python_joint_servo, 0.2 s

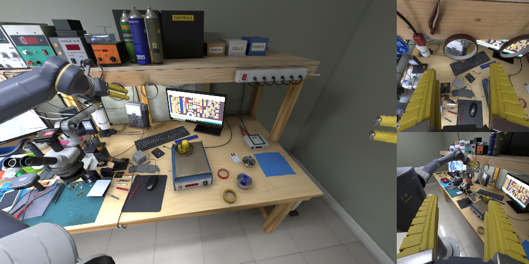R joints 45 50 6 132 -77 87 -26, 364 -210 594, 5 98 -20, 99 -8 -14, 97. L joints 139 90 -119 122 -147 89 -142, 538 596 487, 74 29 -60, 46 -88 15, 102. Camera 102 29 740, 76 27 -59, 34 -94 0
right.servo_j([0.786, 0.866, 0.103, 2.296, -1.348, 1.527, -0.462])
right.gripper.move(0.097)
left.servo_j([2.423, 1.571, -2.073, 2.124, -2.573, 1.547, -2.473])
left.gripper.move(0.102)

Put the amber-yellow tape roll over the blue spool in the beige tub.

right.servo_j([0.736, 0.872, 0.009, 2.337, -1.457, 1.507, -0.485])
right.gripper.move(0.089)
left.servo_j([2.457, 1.621, -1.991, 2.247, -2.598, 1.723, -2.534])
left.gripper.move(0.110)
